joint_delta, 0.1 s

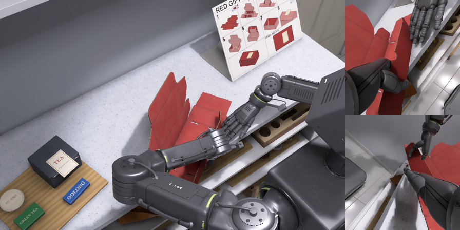R joints 28 46 -42 99 85 -69 -60, 436 -165 852, 0 4 -100, 0 100 4, 25, tips 46 87 62, 23 121 81, 3 129 86, -15 122 82, -34 99 75. L joints 78 29 -109 119 44 -72 88, 395 33 874, -24 6 -97, -94 23 24, 33, tips 18 -37 102, 15 -83 105, 2 -81 105, -11 -81 102, -23 -81 89. Torso joints 770. Base. Camera -92 536 2021, 49 -36 -79, -59 -81 1

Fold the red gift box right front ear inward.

R500527508488518504489500t500500500i500500500m500500500r501500500l499504496 L495496497488515509488499t500500500i502501501m501500501r500500500l500499500 B500500500
